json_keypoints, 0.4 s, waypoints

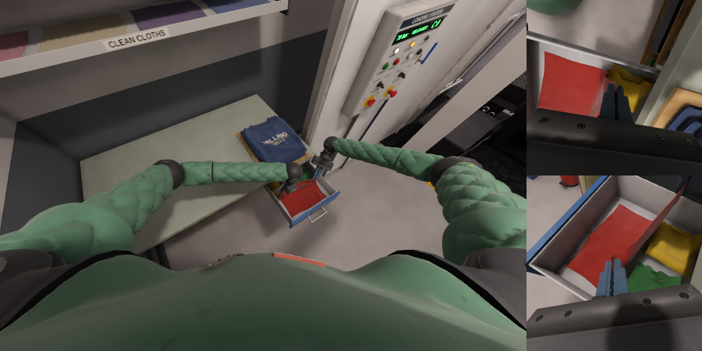R 652 -300 790, -61 38 -70, 31 92 22, 2. L 571 -101 806, 10 15 -98, 80 57 17, 2. Base. Head 0 58. Camera 134 -4 1665, 52 0 -85, 0 -100 0
{"right": {"points": [724.6, -345.4, 874.2, 648.5, -310.3, 787.6, 655.4, -290.0, 792.5]}, "left": {"points": [559.5, -119.7, 923.7, 579.9, -94.9, 807.6, 562.3, -107.5, 803.9]}, "base": [0.0, 0.0, 0.000], "head": [-0.002, 1.013]}

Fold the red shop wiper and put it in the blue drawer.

{"right": {"points": [727.6, -357.1, 866.6, 648.4, -310.0, 788.8, 658.9, -290.1, 793.5]}, "left": {"points": [565.2, -115.5, 926.9, 582.7, -92.2, 809.9, 564.3, -105.6, 806.8]}, "head": [-0.003, 1.010]}
